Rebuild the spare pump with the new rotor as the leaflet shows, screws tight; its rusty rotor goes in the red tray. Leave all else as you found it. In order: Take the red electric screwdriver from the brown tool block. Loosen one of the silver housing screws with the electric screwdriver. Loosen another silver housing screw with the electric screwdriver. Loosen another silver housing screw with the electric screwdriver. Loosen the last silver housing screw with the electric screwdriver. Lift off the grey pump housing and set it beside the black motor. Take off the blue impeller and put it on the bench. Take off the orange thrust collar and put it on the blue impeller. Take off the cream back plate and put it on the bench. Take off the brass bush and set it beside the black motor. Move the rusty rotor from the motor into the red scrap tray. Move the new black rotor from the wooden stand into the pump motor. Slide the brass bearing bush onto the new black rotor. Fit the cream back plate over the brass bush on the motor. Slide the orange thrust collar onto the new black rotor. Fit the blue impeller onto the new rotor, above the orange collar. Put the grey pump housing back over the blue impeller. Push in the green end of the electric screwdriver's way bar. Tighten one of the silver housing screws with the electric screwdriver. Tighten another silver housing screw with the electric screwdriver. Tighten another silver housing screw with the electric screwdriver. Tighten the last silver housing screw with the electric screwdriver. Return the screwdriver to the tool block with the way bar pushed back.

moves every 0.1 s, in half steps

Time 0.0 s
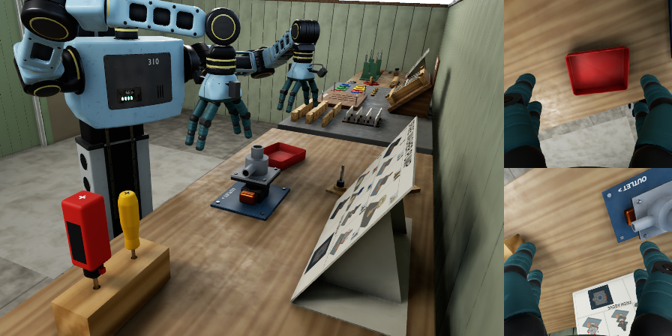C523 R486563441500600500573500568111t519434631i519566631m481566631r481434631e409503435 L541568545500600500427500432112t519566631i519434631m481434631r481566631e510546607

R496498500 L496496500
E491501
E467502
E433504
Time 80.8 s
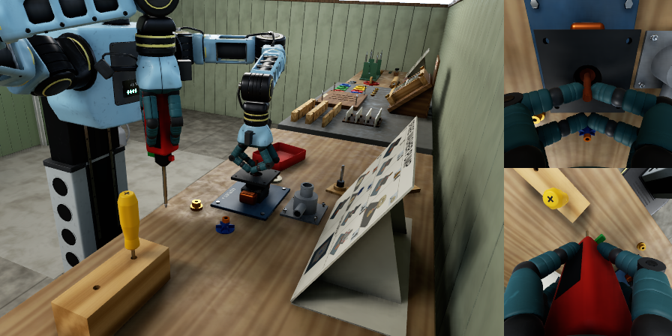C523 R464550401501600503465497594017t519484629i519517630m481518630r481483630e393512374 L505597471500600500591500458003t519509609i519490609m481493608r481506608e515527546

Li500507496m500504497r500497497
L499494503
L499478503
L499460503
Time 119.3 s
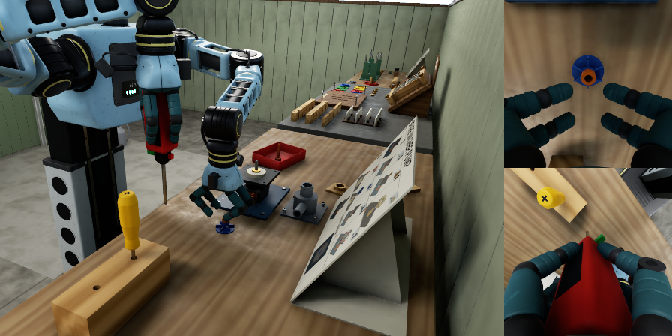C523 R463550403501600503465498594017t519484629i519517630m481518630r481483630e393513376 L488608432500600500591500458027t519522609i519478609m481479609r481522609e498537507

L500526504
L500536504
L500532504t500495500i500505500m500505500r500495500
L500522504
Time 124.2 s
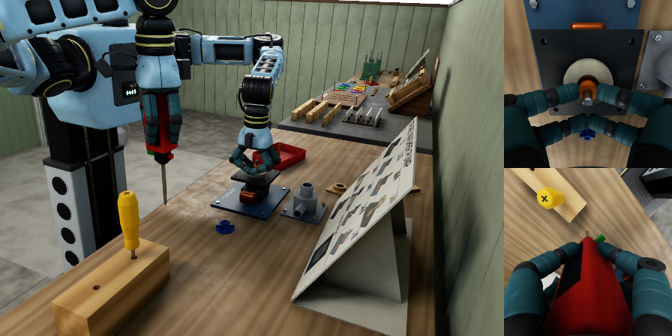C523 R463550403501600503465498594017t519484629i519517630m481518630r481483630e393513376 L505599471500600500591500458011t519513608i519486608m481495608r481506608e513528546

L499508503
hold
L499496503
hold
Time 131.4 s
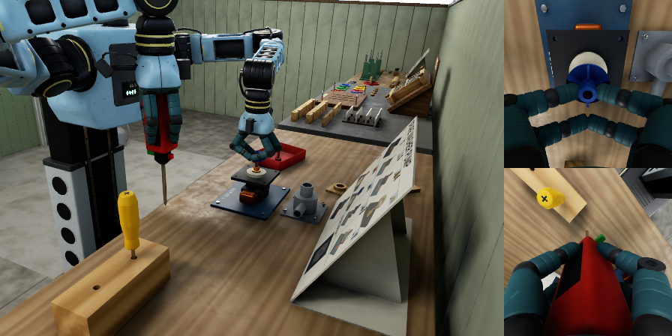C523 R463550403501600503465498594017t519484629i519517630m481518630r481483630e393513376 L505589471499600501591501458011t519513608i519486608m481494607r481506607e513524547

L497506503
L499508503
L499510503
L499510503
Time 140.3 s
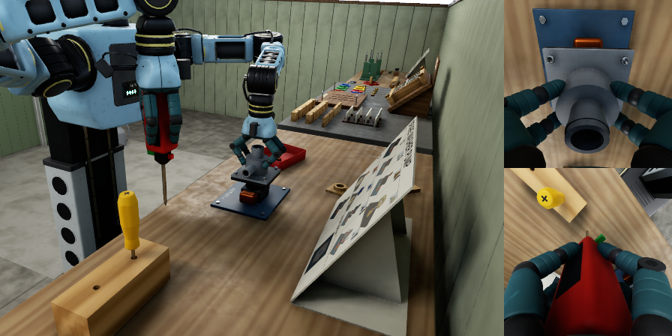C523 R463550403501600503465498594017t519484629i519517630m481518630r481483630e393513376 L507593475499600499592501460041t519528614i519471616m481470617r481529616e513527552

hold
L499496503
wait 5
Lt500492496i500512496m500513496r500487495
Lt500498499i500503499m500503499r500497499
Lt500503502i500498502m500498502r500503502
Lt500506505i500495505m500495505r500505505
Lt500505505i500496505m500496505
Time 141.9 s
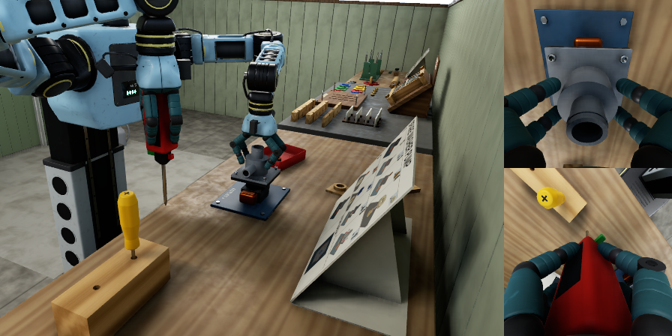C523 R463550403501600503465497594017t519484629i519517630m481518630r481483630e393513376 L507590475499600499592500460056t519536620i519464621m481464621r481536621e513526552

L497420503t500502500r500502499
L496414506496500502500t500505507i500492509m500492509r500509509
L493424510485500507500t500508511i500489511m500489511r500511511
R502494510 L492442512474500512500
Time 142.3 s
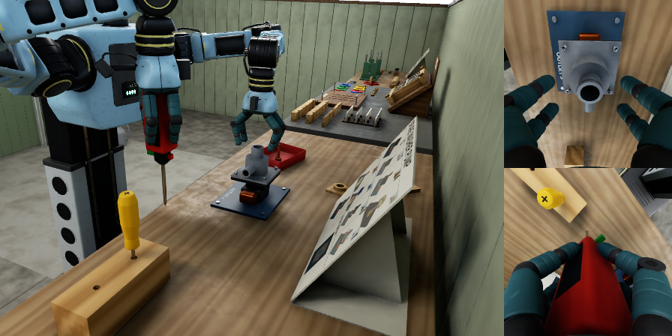C523 R463550403501600503465497594017t519484629i519517630m481518630r481483630e393513376 L507577476497600494592500460073t519544629i519455629m481455629r481545629e513521555

R513490534 L493458514465500516500t500506505
R525486561 L492468517460500518500t500503501
R537484587 L493472519458500519500t500502500r500501500
R542482604 L491472519456502520500
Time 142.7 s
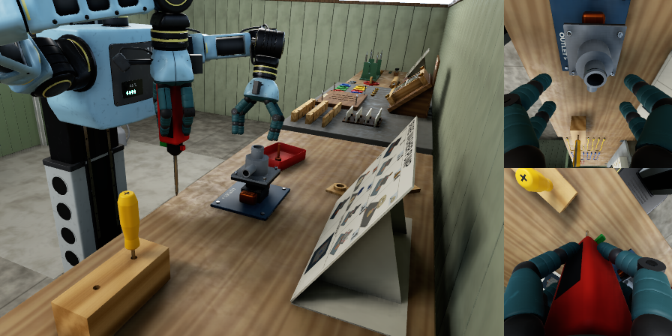C523 R468549413500600502465498594017t519484629i519517630m481518630r481483630e399509377 L505571478487595470592500460080t519548631i519452631m481452631r481548631e510524569

R546482611e585448532 L490470518456502520500
R546480613e586448540 L490470518458502519500
R548480610e585450547 L490470516458500519500
R548480610 L490470516458500519500
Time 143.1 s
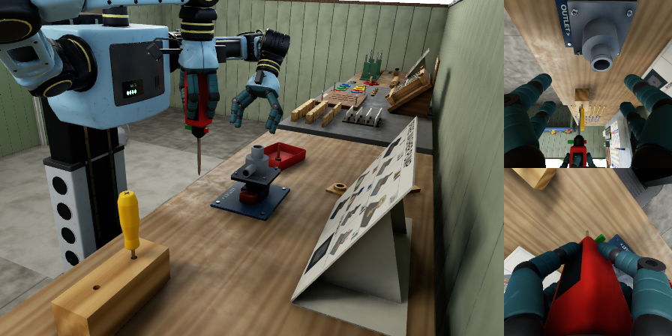C523 R477546433500600502465498594017t519484629i519517630m481518630r481483630e415500384 L503566480476581447591500459080t519548631i519452631m481452631r481548631e505529583

R546480611 L487470515456500520500
R545480609 L488472517456500520500
R543482606501500497500 L489472514456500520500
R539484596 L489472514458502519500
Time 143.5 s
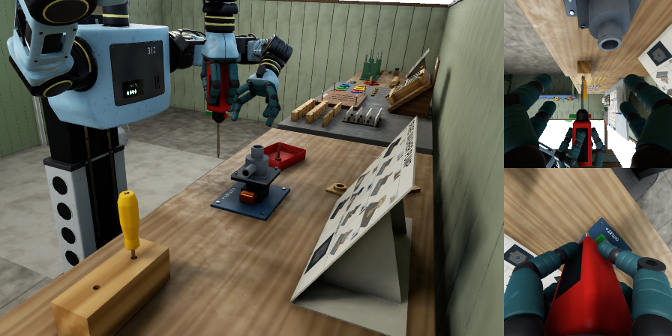C523 R485544452500600502465498594017t519484629i519517630m481518630r481483630e429493395 L501561482468561428591500459080t519548631i519452631m481452631r481548631e498533594

R534486579 L488472512458502519500
R524488559 L488474512462502517500
R513490534 L492482506474500512500
hold
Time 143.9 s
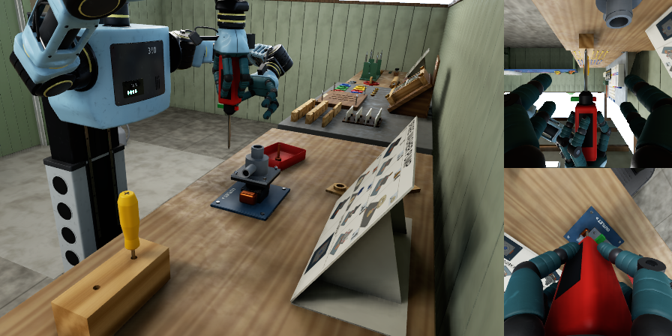C523 R490542462500600502465498594017t519484629i519517630m481518630r481483630e437491404 L500556484463542417591500459080t519548631i519452631m481452631r481548631e492535600

L495496498
hold
hold
hold
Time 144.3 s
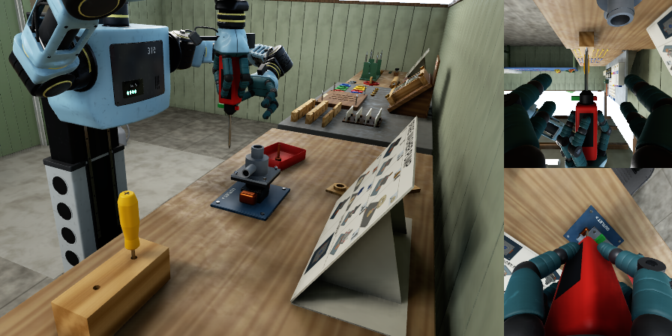C523 R490542462501600502465498594017t519484629i519517630m481518630r481483630e437491404 L500556484462542417591500459080t519548631i519452631m481452631r481548631e492535600

hold
R497496497 L495498498
hold
hold
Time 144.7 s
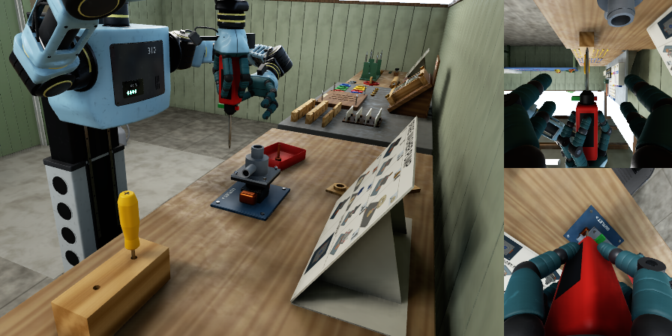C523 R490542462501600502465498594017t519484629i519517630m481518630r481483630e437491404 L500557484462542417591500459080t519548631i519452631m481452631r481548631e492535600

hold
hold
L487496477
L477496453
L465494428e545506449
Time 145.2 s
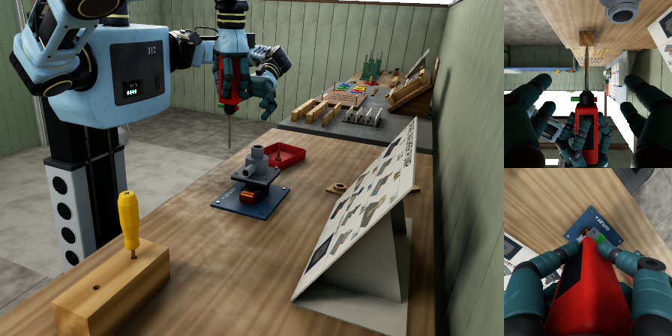C523 R490542462501600502465498594017t519484629i519517630m481518630r481483630e437491404 L498556480462542417591500459080t519548631i519452631m481452631r481548631e494536598

L461494419e549502443
L462494425500500500500
L471496441
L493496459
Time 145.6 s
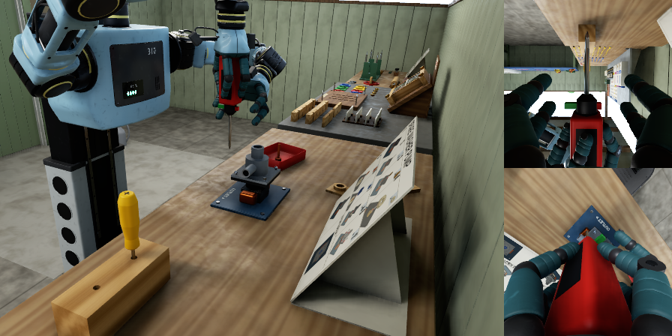C523 R490542462501600502465498594017t519484629i519517630m481518630r481483630e437492404 L493556467462542418591500458080t519548631i519452631m481452631r481548631e502536588

L511496475
L524496485
L525496487
L518498492
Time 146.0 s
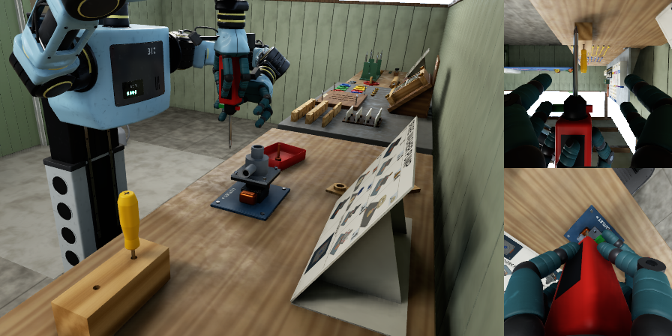C523 R490542462501600502465498594017t519484629i519517630m481518630r481483630e437492404 L496556463462542418591500458080t519548631i519452631m481448631r481548631e504537584

L505498498m500505500
L489496514
L477496532
L489496562m500504501
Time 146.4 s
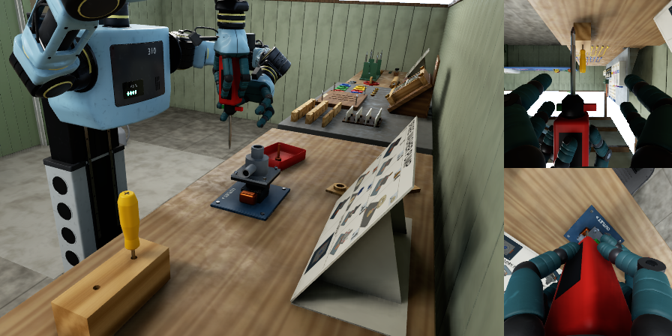C523 R490542462501600503465498594017t519484629i519517630m481518630r481483630e437492404 L496556465462542417591500459080t519548631i519452631m481452631r481548631e503537586

R496496502 L507498584m500501500
R503508512 L528498601m500499500
R509524525 L539498605m500499500
R516540535500502500500 L544498607
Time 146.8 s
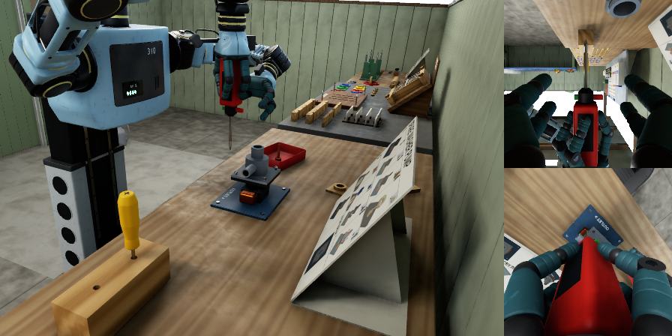C523 R491544464501600503465498594017t519484629i519517630m481518630r481483630e439492405 L499556482463542417591500459080t519548631i519452631m481452631r481548631e493536599

R516548536 L545498609
R513550529e527510521 L545498609
R506550519 L544496607
R500544509 L541496600
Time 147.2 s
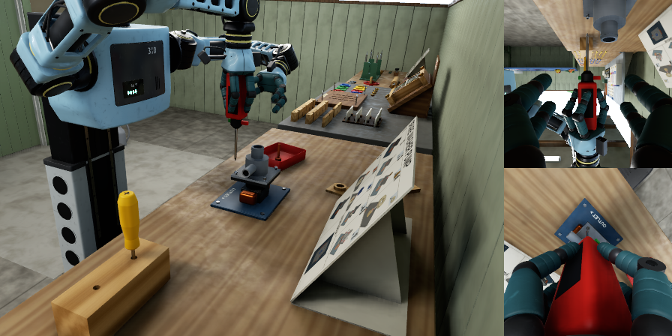C523 R494554469501600502466498594017t519484629i519517630m481518630r481483630e444494409 L508556501463542417591500459080t519548631i519452631m481452631r481548631e482532608

R497536503 L537496591
R497520499 L530496576
L523498562
L515498537
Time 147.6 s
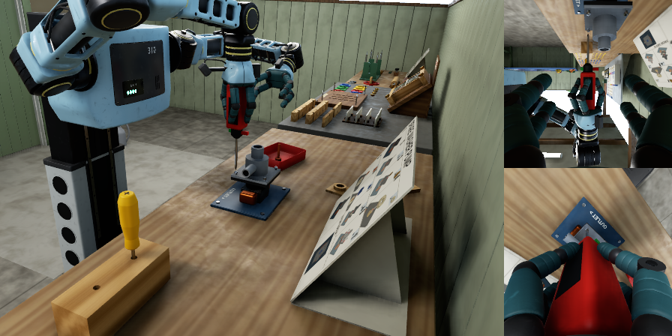C523 R494559470501600502466498594017t519484629i519517630m481518630r481483630e445496409 L514556516463542417591500459080t519548631i519452631m481452631r481548631e476530611

hold
L499496503
hold
hold
hold
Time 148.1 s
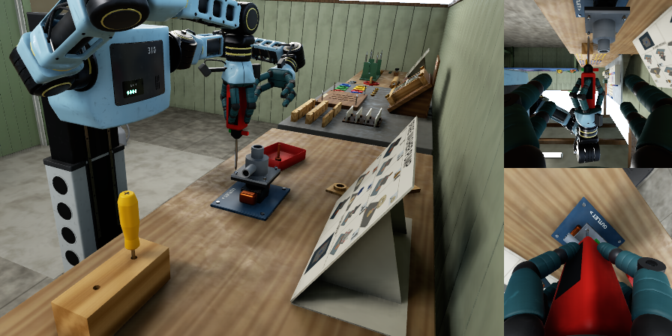C523 R494559470501600503466498594017t519484629i519517630m481518630r481483630e445496409 L515556518462542417591500458080t519548631i519452631m481452631r481548631e476530611

R498496501
R498498501
R498502501
R497506499
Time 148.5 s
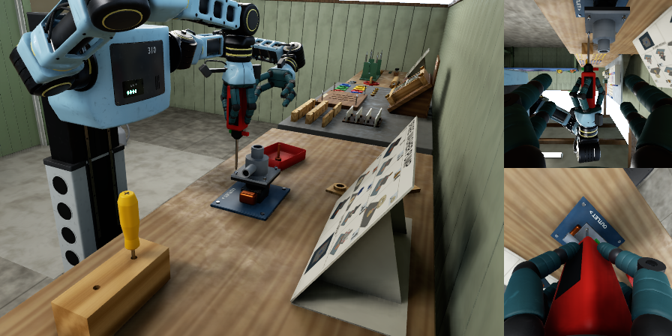C523 R494560470501600503466498594017t519484629i519517630m481518630r481483630e445496409 L515556518462542417591500458080t519548631i519452631m481452631r481548631e476530611

R497512499
R497514497
R497510499
R497510499
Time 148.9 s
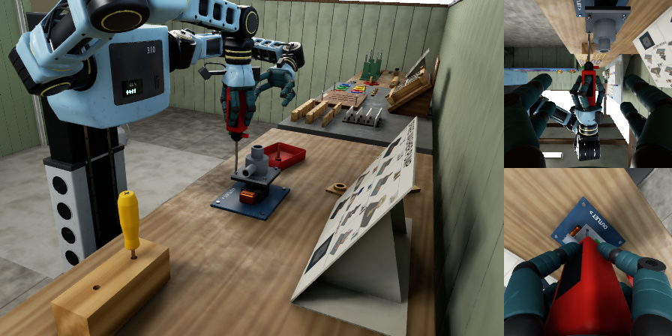C523 R494561470501600502466498594017t519484629i519517630m481518630r481483630e446496409 L515556518462542417591500458080t519548631i519452631m481452631r481548631e476530611

hold
hold
hold
hold
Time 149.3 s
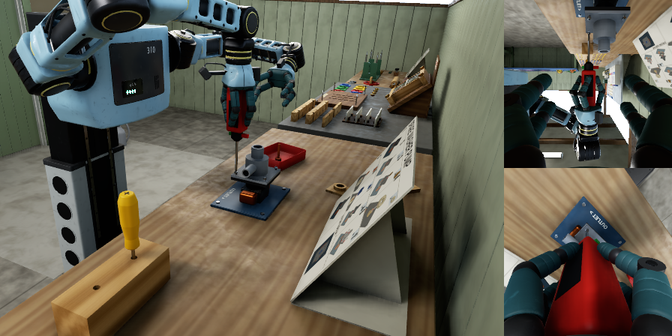C523 R494561470501600502466498594017t520484629i519517630m481518630r481483630e446496409 L515556518462542417591500458080t519548631i519452631m481452631r481548631e476530611

R497510499
hold
R497512499
hold
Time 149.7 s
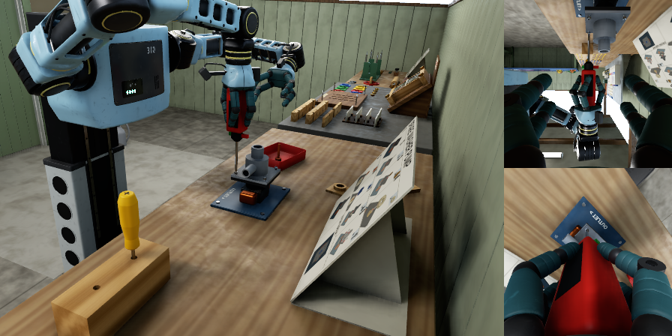C523 R494562470501600502466498594017t520484629i519517630m481518630r481483630e446497409 L515556518462542417591500458080t519548631i519452631m481452631r481548631e476530611

hold
R498512496
hold
hold
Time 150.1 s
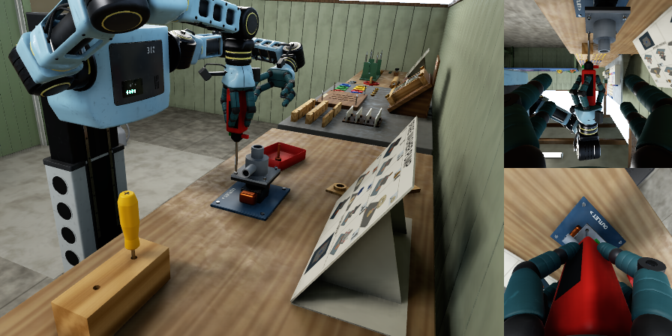C523 R494562470501600502466498594017t519484629i519517630m481518630r481483630e446497409 L515556518462542417591500458080t519548631i519452631m481452631r481548631e476530611

R497512499
hold
R497512499
hold
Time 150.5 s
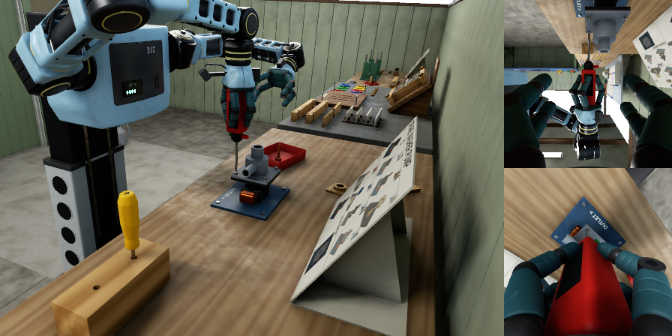C523 R494562470501600502466498594017t519484629i519517630m481518630r481483630e446497409 L515556518462542417591500458080t519548631i519452631m481452631r481548631e476530611

hold
hold
hold
hold
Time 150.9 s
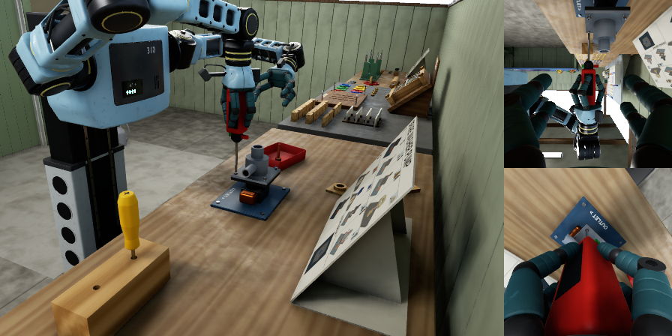C523 R494562470501600502466498594017t520484629i519517630m481518630r481483630e446497409 L515556518462542417591500458080t519548631i519452631m481452631r481548631e476530611

hold
hold
hold
hold
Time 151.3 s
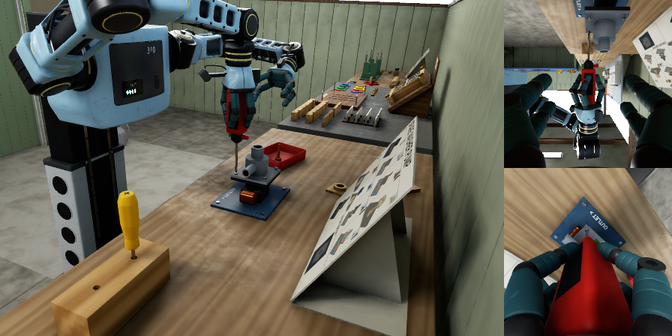C523 R494562470501600502465498594017t519484629i519517630m481518630r481483630e446497409 L515556518462542417591500458080t519548631i519452631m481452631r481548631e476530611

R497508499
hold
hold
hold
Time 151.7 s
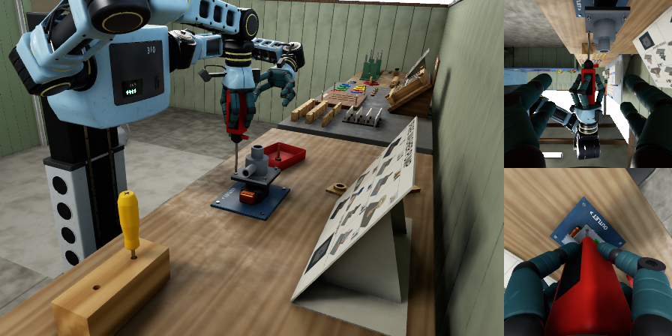C523 R494562470501600502465498593017t519484629i519517630m481518630r481483630e446497409 L515556518462542417591500458080t519548631i519452631m481452631r481548631e476530611

hold
hold
hold
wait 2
R498500496502500499500
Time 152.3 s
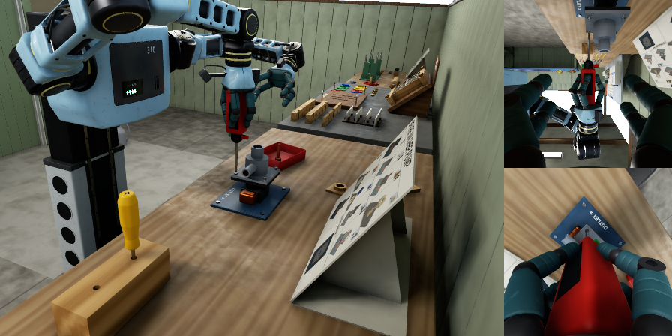C523 R494562470501600502464498593017t519484629i519517630m481518630r481483630e446497409 L515556518462542417591500458080t519548631i519452631m481452631r481548631e476530611

R498492496502496499500
R498486496502490499500
R498480501502490499500
R500474515502496499500
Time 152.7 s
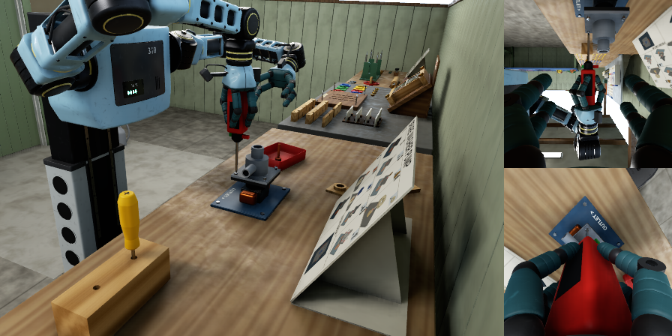C523 R494561470501600503459497591017t519484629i519517630m481518630r481483630e446497409 L516556518462542417591500458080t519548631i519452631m481452631r481548631e476530611

R504476533500504500500
R514480555500512500500
R525484570500514500500
R530490572
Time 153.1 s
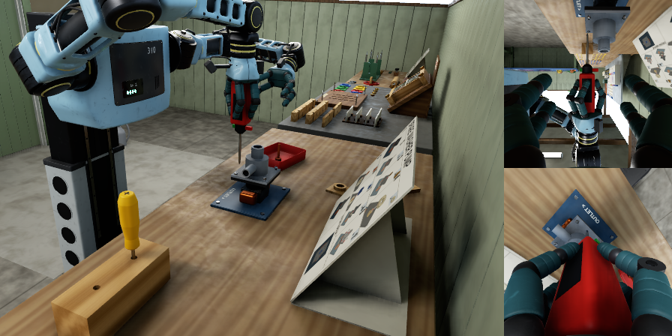C523 R497558478500600503463497593017t519484629i519517630m481518630r481483630e449496416 L515556518462542417591500458080t519548631i519452631m481452631r481548631e476530611

R530494561501506497500
R522502543
R514508527
hold
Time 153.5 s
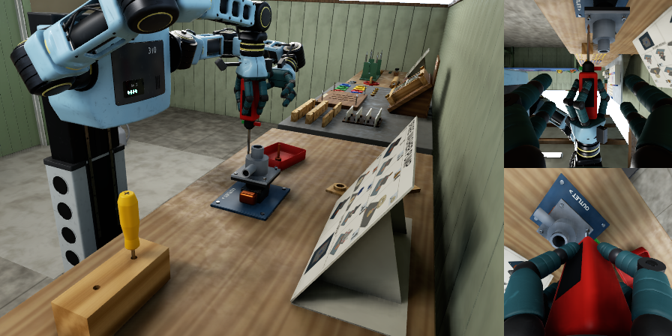C523 R502559487501600503465497594017t519484629i519517630m481518630r481483630e454497425 L515556518462542417591500458080t519548631i519452631m481452631r481548631e476530611

hold
R497498499500500500500
hold
hold
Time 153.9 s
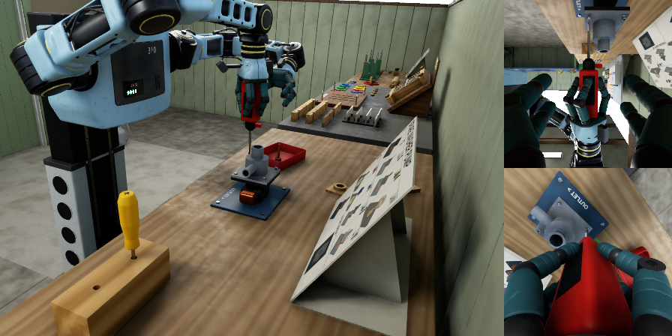C523 R502560488501600503466497594017t519484629i519517630m481518630r481483630e454498426 L515556518462542417591500458080t519548631i519452631m481452631r481548631e476530611

hold
R497498499
R497500499
R497504499
R496510500
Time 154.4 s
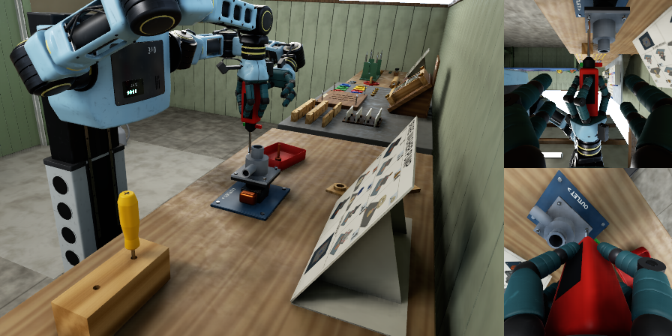C523 R503561488501600503466497594017t519484629i519517630m481518630r481483630e454498426 L515556518462542417591500458080t519548631i519452631m481452631r481548631e476530611

R496514500
R496512500
hold
hold
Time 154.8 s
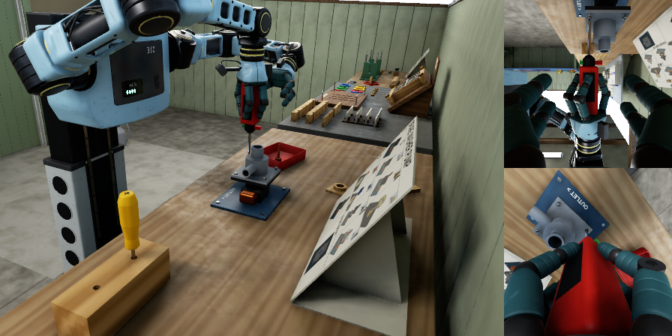C523 R502561488502600503466498594017t519484629i519517630m481518630r481483630e455498426 L515556518462542417591500458080t519548631i519452631m481452631r481548631e476530611

R499508498
hold
hold
R497508499 L497496499
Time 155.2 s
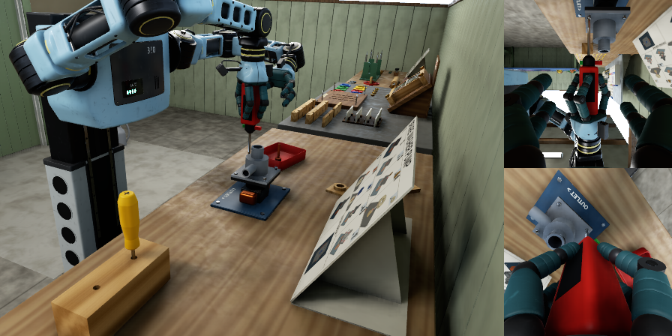C523 R502562488501600503466497594017t519484629i519517630m481518630r481483630e455499426 L515556518462542417591500458080t519548631i519452631m481452631r481548631e476530611

hold
R497508499
R497510499
hold
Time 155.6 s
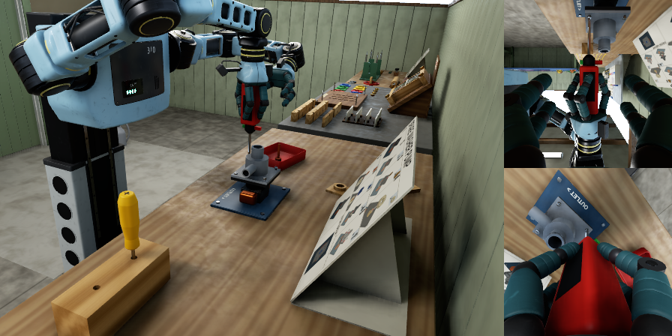C523 R502562488501600503466497594017t519484629i519517630m481518630r481483630e455499426 L515556518462542417591500458080t519548631i519452631m481452631r481548631e476530611

hold
hold
R497510499
hold
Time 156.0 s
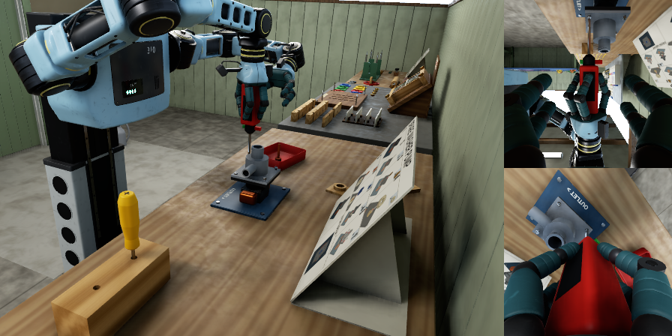C523 R502562488501600503466497594017t519484629i519517630m481518630r481483630e455499426 L515556518462542417591500458080t519548631i519452631m481452631r481548631e476530611

R497510499
hold
R497510499
hold
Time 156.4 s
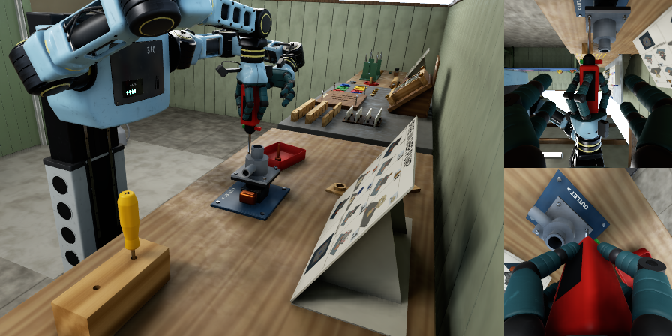C523 R502562488501600503466497594017t519484629i519517630m481518630r481483630e455499426 L515556518462542417591500458080t519548631i519452631m481452631r481548631e476530611

R497510499
hold
R497510499
hold
